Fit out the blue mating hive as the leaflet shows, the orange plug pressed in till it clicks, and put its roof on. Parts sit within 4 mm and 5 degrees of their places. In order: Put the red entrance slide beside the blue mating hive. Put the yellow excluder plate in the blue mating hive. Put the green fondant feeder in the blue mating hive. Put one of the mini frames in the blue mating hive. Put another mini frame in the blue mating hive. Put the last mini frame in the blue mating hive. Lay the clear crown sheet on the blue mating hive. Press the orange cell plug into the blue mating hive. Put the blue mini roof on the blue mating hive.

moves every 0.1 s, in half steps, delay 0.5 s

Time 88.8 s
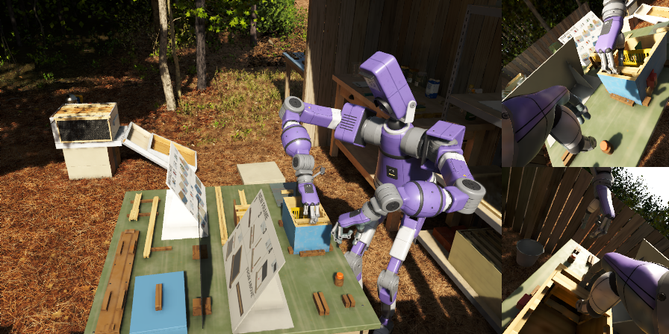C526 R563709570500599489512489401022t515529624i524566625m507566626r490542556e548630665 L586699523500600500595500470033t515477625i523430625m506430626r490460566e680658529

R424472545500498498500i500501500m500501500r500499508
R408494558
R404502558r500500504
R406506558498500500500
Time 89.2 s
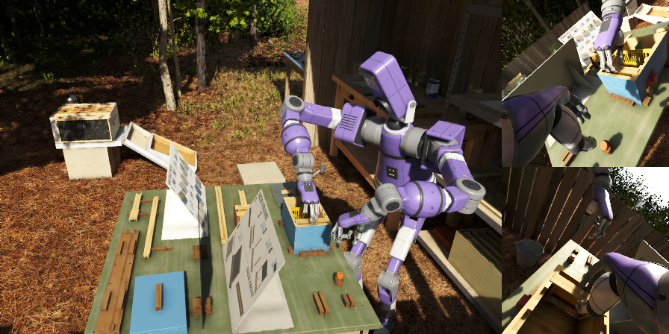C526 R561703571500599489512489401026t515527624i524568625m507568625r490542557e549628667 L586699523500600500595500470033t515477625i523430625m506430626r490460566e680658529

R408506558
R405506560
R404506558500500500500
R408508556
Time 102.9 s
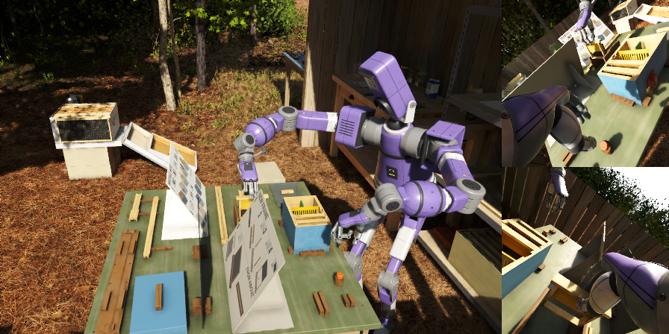C526 R506691593502599486513486402015t515531624i524561626m506562625r490541558e546641679 L586699523500600500595500470033t515477625i523430625m506430626r490460566e680658529

R618492489
R616498489
R614498489
R592502493
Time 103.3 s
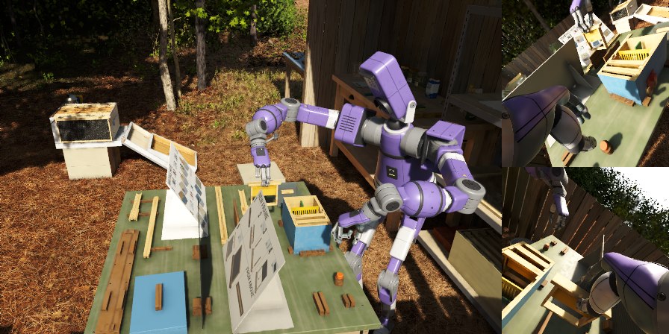C526 R523680591501599487513487402015t515531624i524561626m506562625r490542556e548636688 L586699523500600500595500470033t515477625i523430625m506430626r490460566e680658529

R570508494
R544516497
R524520498
hold
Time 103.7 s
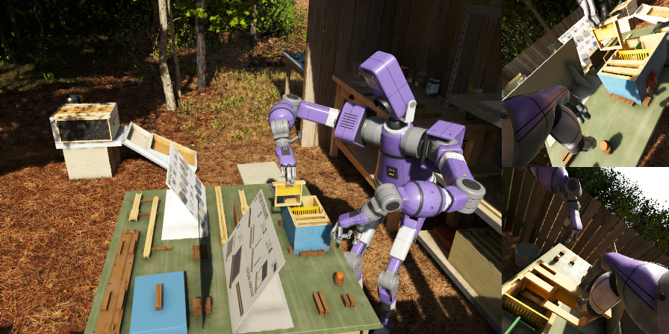C526 R547679589501599486513486402015t515531624i524561626m506562625r490542556e550632692 L586699523500600500595500470033t515477625i523430625m506430626r490460566e680658529

R502506500
R500500500
hold
R500502500
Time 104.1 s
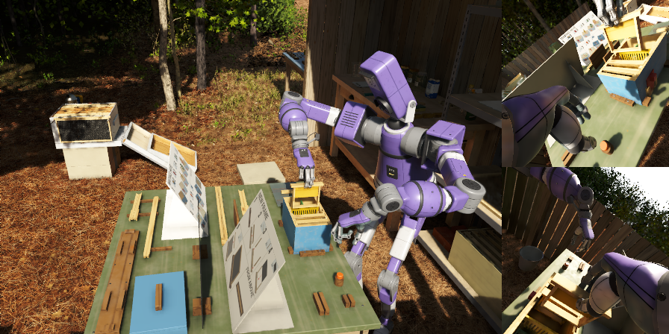C526 R560681588502599487513486402015t515531624i524561626m506562625r490542556e550631692 L586699523500600500595500470033t515477625i523430625m506430626r490460566e680658529

R499520496502502502500
R499544494504504501500
R499568496
R500582498e491528483
R500580500e491530485
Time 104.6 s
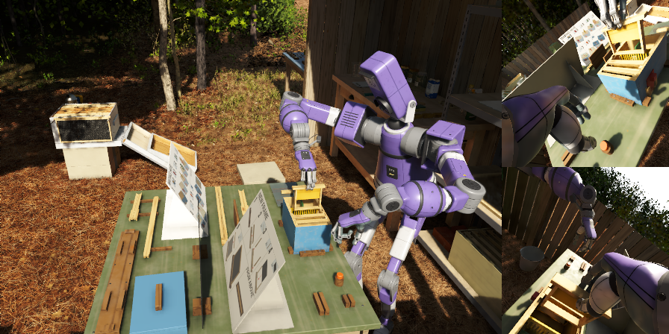C526 R561682588502599487513486402015t515531624i524561626m506562625r490542556e550631692 L586699523500600500595500470033t515477625i523430625m506430626r490460566e680658529

R500572500e492526489
R500554500500500500500
R500540500
R498522500
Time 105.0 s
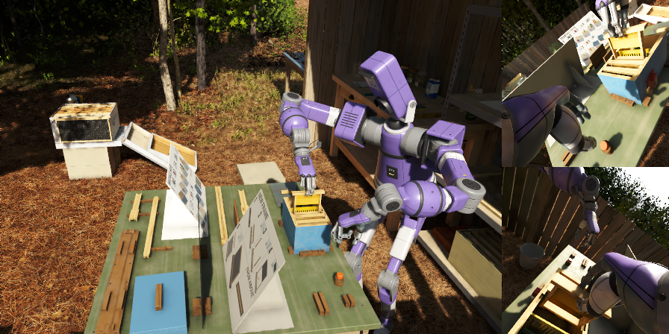C526 R561692587501599489512489401015t515531624i524561626m506562625r490542556e549633688 L586699523500600500595500470033t515477625i523430625m506430626r490460566e680658529

R500506500
hold
hold
hold
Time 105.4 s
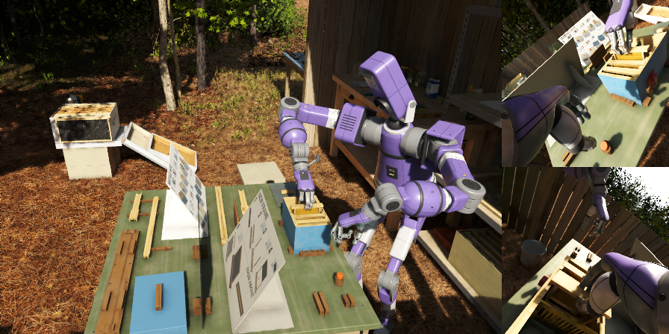C526 R561706587502599489512489401015t515531624i524561626m506562625r490542556e548638686 L586699523500600500595500470033t515477625i523430625m506430626r490460566e680658529

R500500502
R500500502502500502500
R500504502
R500508500
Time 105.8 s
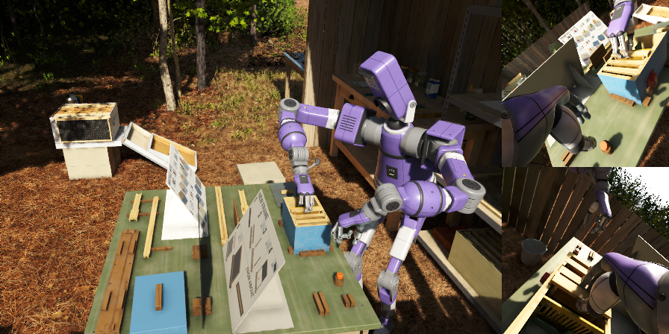C526 R561708587501599489512489401015t515531624i524561626m506562625r490542556e548638686 L586699523500600500595500470033t515477625i523430625m506430626r490460566e680658529

R500510500
R500510500
Rt501517495i498490497r500501500
hold
hold
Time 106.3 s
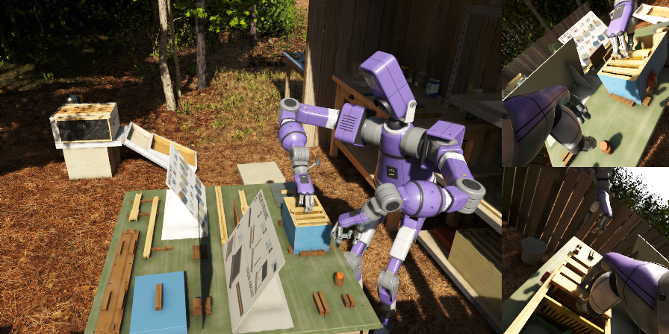C526 R561708587501599490512490401015t515531624i524561626m506562625r490542556e548638685 L586699523500600500595500470033t515477625i523430625m506430626r490460566e680658529

R500500502t501509498i500495499m500496499
Rt501500500i501500500m500501500r500499500
R499500504t500499500i500501500
Rt500499500i500502500m500501500
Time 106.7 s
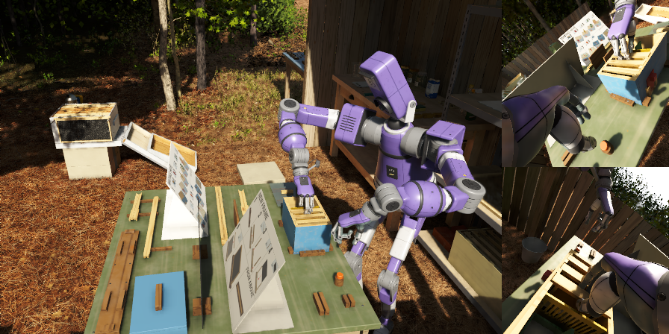C526 R561710587501599490512490401015t515531624i524561626m506561625r490543556e547638685 L586699523500600500595500470033t515477625i523430625m506430626r490460566e680658529

Rt500498500i499502500m500502500
R500500502i500502499m500502499
hold
Rt500498500
hold
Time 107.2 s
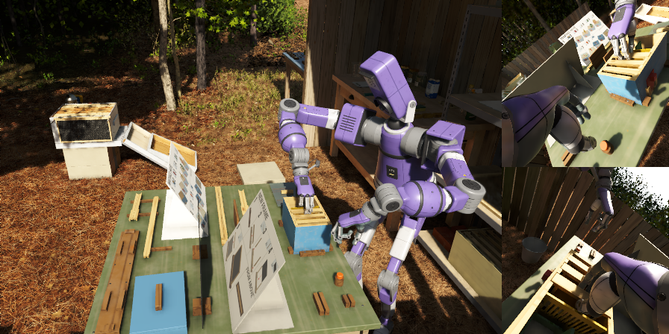C526 R561710588501599490512490401019t515530625i524563626m506563626r490543556e547638686 L586699523500600500595500470033t515477625i523430625m506430626r490460566e680658529

hold
R499480504t500494500i500504500m500503500r500499503
R499450508t500493500r500499505
R496440535502500500500r500500507
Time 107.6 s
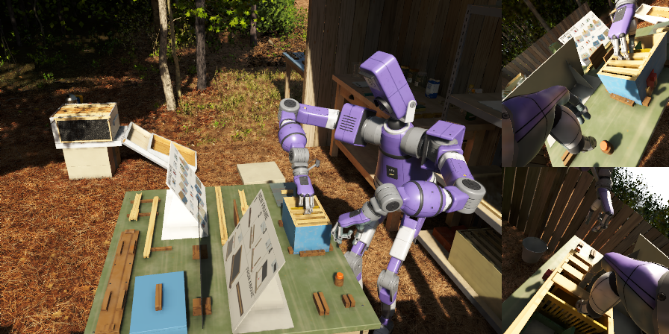C526 R561710588501599490512490401021t515529624i524565625m506566625r490542556e548638686 L586699523500600500595500470033t515477625i523430625m506430626r490460566e680658529

R491456570t500499500r500499506
R486480598504498499500t500502500r500499505
R486496608504498499500
R485506606
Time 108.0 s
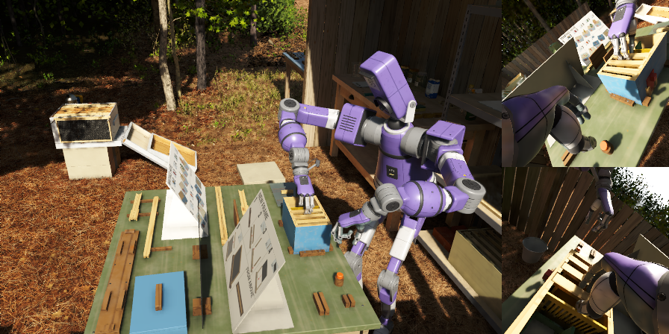C526 R561707589501599490512490401026t515526624i524567625m506567625r490542557e548637688 L586699523500600500595500470033t515477625i523430625m506430626r490460566e680658529

R487512604506500499500r500500501
R485516606506500501500
R485522606506500501500
R485528604e572562569
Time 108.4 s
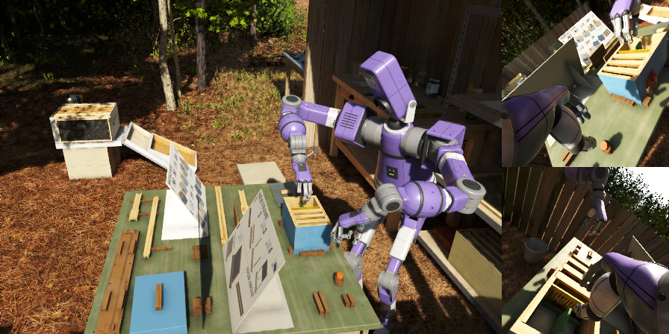C526 R559699604501600491512491401030t515524624i524569625m506569625r490540565e554641707 L586699523500600500595500470033t515477625i523430625m506430626r490460566e680658529

R485532604506498499500
R486538602506498501500
R486542598
R486548598506500501500
